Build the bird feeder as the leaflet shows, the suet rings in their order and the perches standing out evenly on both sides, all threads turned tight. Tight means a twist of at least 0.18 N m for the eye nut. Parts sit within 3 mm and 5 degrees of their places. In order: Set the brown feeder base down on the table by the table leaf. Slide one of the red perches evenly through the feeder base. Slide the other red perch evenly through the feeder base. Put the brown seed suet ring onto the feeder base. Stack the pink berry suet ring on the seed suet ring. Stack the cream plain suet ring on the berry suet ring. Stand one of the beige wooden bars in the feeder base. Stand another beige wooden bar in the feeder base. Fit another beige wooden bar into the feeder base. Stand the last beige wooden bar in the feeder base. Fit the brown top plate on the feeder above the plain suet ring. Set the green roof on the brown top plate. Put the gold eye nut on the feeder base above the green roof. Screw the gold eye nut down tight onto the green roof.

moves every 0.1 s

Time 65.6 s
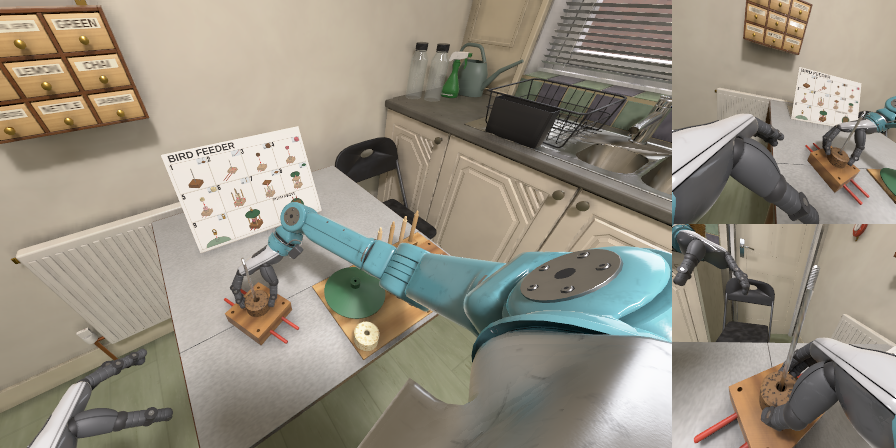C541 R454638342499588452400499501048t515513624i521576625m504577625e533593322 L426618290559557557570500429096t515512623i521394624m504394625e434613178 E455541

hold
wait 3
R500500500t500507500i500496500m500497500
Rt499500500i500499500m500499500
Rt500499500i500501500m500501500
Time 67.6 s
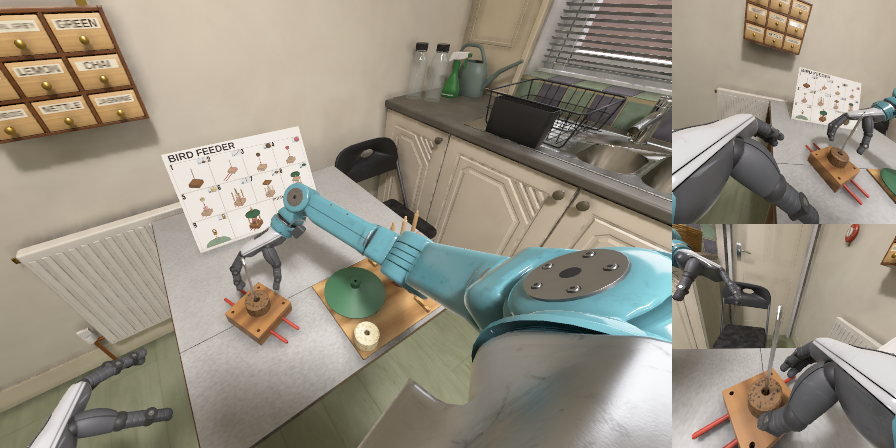C541 R455629347498588452400499502067t515506624i521588626m504588626e534589326 L426618290559557557570500429096t515512623i521394624m504394625e434613178 E455541

R532482518499507500500
R542483519499507500500
R548486517499507500500
R552489514500506500500
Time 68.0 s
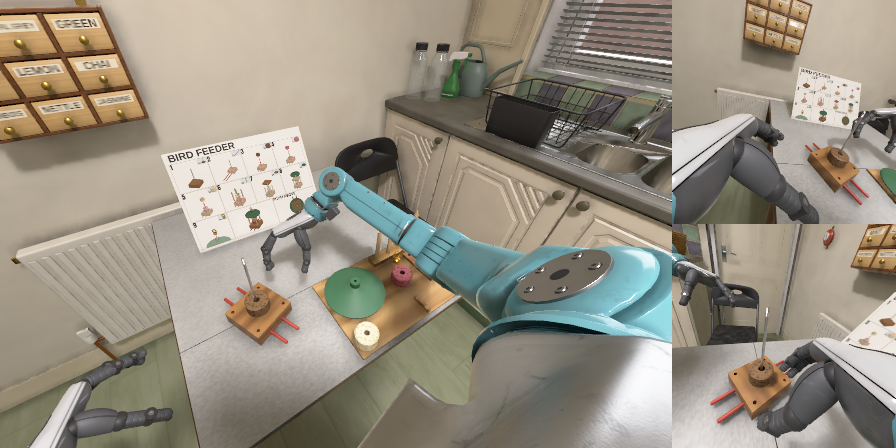C541 R472622355493587451401499513068t515506624i521588626m504588626e549588327 L426618290559557557570500429096t515512623i521394624m504394625e434613178 E455541

R554492510499505500500
R554494507499503500500
R554497505499503499500
R555500504
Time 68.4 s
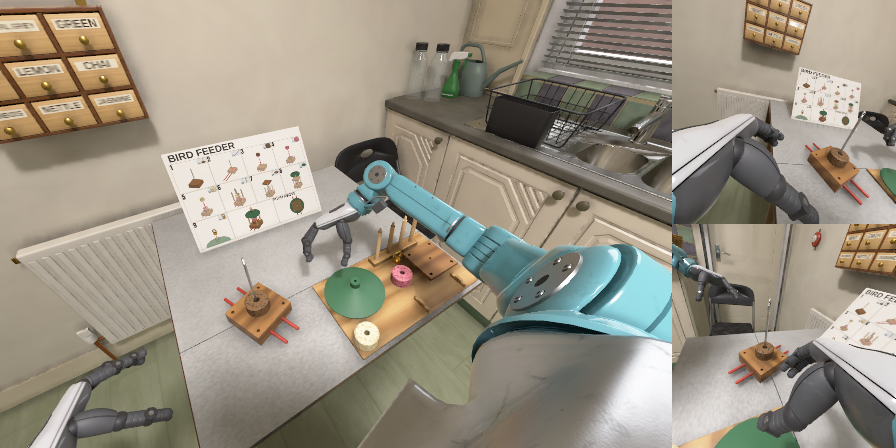C541 R498619358490587452402499519068t515506624i521588626m504588626e568585324 L426618290559557557570500429096t515512623i521394624m504394625e434613178 E455541

R555502503499501500500
R555504502500501500500
R555506502500502499500
R554508503
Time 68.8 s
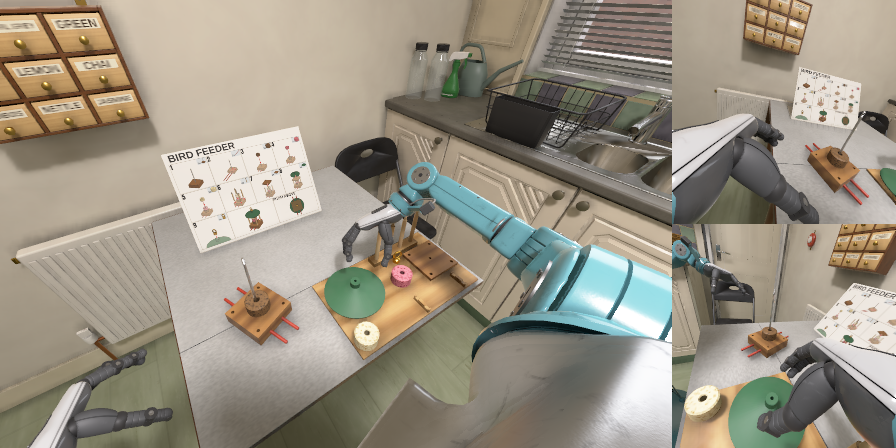C541 R522621359489587452402499522068t515506624i521588626m504588626e584580318 L426618290559557557570500429096t515512623i521394624m504394625e433613178 E455541

R553512505499501500500
R551516509499501500500
R544522513499502499500
R532528518500502499500
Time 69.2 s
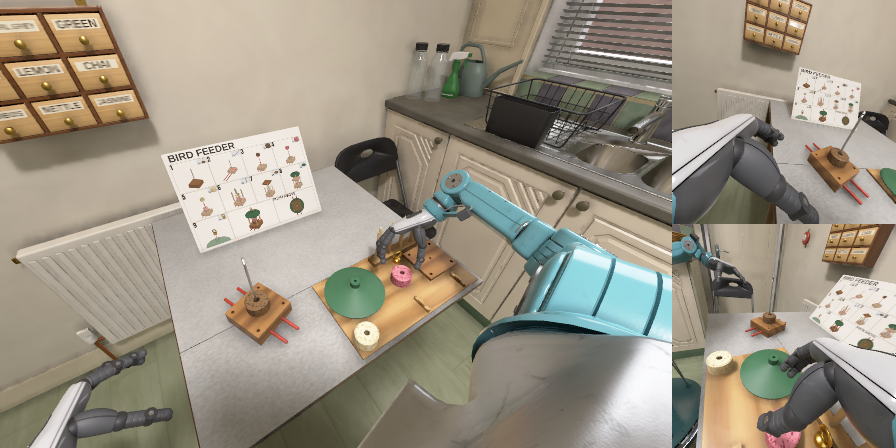C541 R542629363487586451403499525068t515506624i521588626m504588626e588579315 L426618290559557557570500429096t515512623i521394624m504394625e433613178 E455541

R518528517500502499500
R507524511
R501517505
hold
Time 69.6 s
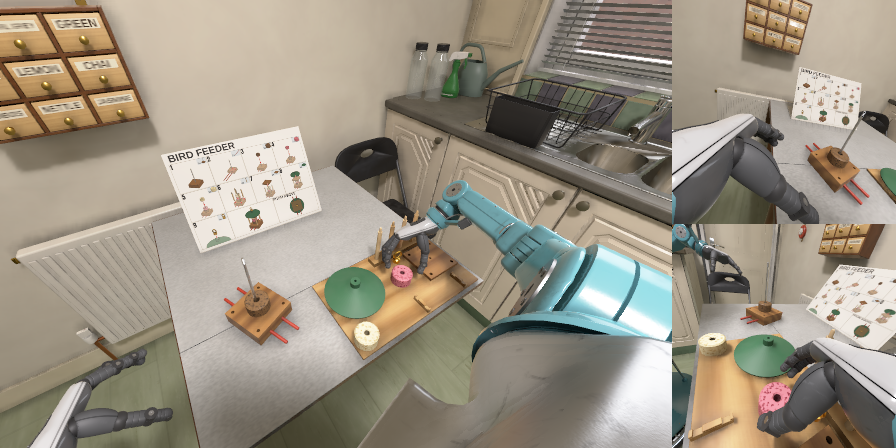C541 R545638367486586451403499526068t515506624i521588626m504588626e582581319 L426618290559557557570500429096t515512623i521394624m504394625e434613178 E455541

R499502501
R500501500
R500501500500501500500
hold
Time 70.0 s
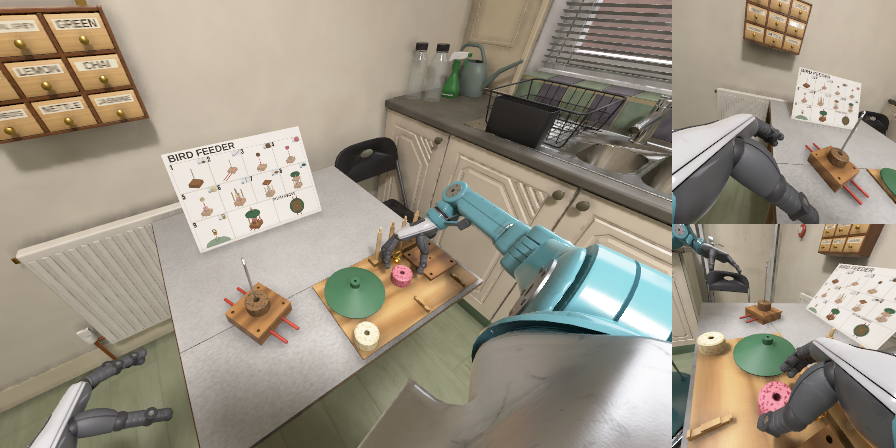C541 R545638367486586452404500527068t515506624i521588626m504588626e582581319 L426618290559557557570500429096t515512623i521394624m504394625e434613178 E455541

hold
hold
R500508499
R500515498501500499500t500503500i500498500m500497500
R499517499t500505500i500496500m500495500
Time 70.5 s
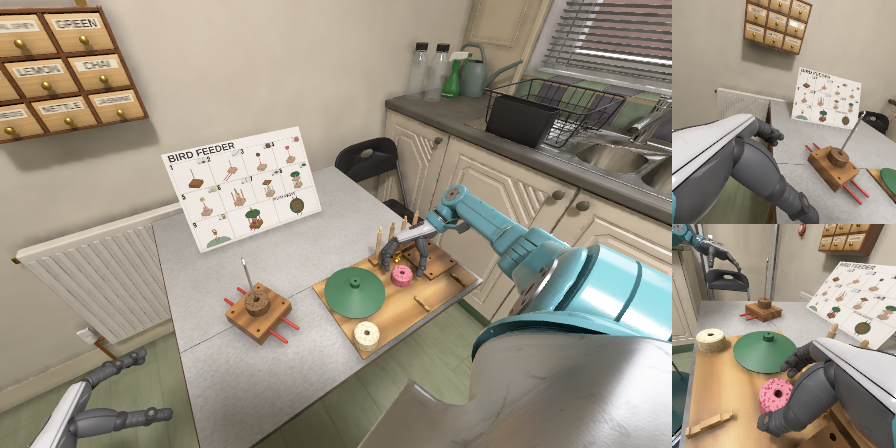C541 R545641367487587452404500527067t515506624i521588626m504588626e581582319 L426618290559557557570500429096t515512623i521394624m504394625e434613178 E455541

R499515500
R500510501i500499500m500499500
Rt500507500i500496500m500498500
Rt500501500i500499500m500499500
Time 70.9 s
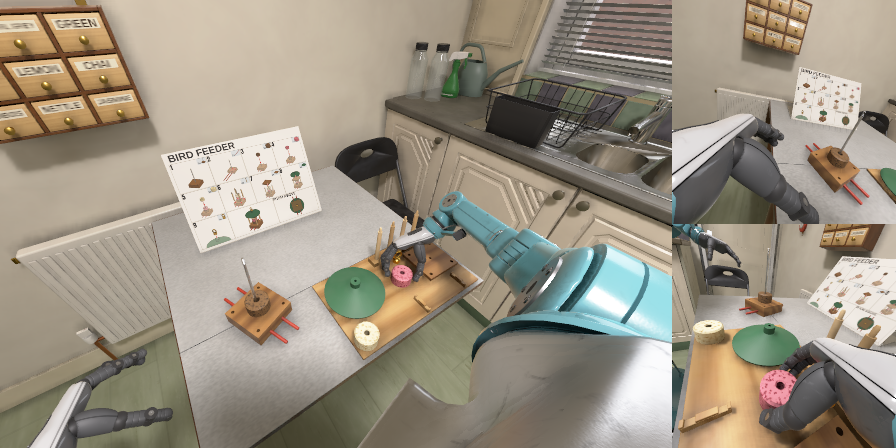C541 R545646367487587452404500527058t515511624i521584626m504584626e578583320 L426618290559557557570500429096t515512623i521394624m504394625e434613178 E455541

Rt500499500
Rt500503500i500496500m500495500
R500500500
Ri500495500m500495500
